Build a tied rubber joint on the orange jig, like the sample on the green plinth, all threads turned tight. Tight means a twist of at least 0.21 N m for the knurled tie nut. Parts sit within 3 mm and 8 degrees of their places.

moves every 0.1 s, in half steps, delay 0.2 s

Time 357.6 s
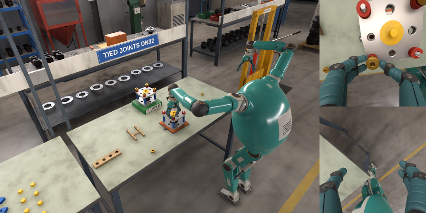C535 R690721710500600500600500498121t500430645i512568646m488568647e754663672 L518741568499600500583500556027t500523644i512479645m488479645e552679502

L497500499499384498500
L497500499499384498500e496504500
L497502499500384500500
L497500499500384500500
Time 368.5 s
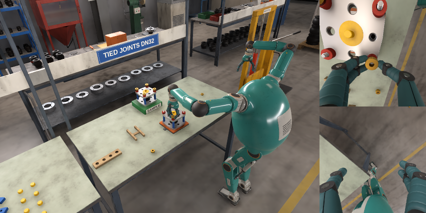C535 R690721710500600500600500498121t500430645i512568646m488568647e754663673 L518742567500600500568500427020t500519645i512481646m488482646e553679502

Lt500494498i500506498m500504499
Lt500498499i500502499m500501499
L500500500500494500500t500501500i500499500m500499500
L500500500500456500500t500502500i500498500m500498500
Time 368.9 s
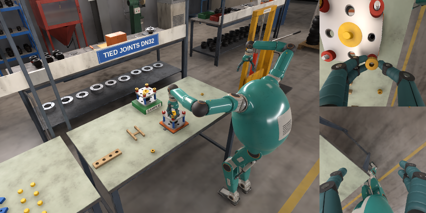C535 R690721710500600500600500498121t500430645i512568646m488568647e754663673 L518742567500600500567500426021t500519645i512480646m488482646e553679502

L500500500500412500500t500503500i500497500m500497500
L501500502500388500500t500504500i500496500m500496500
L501500502502384499500
L501500502502384499500i500498500
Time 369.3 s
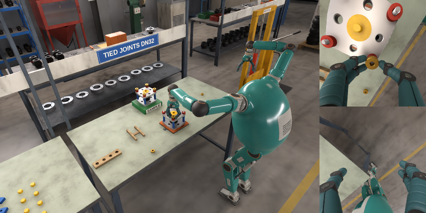C535 R690721710500600500600500498121t500430645i512568646m488568647e754663673 L518742567500600500592500461026t500522645i512478647m488479646e553679502

L499500503500384500500t500501500
L499500503500384500500t500501500m500499500
L498500501502384499500
L498500501502384499500
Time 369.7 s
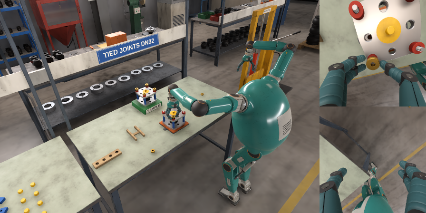C535 R690721710500600500600500498121t500430645i512568646m488568647e754663673 L518742568500600500590501544032t500524645i512475647m488477646e553679502

L498500501500384500500
L498500501499384498500e496506500
L498500501502384499500
L498498501502384499500
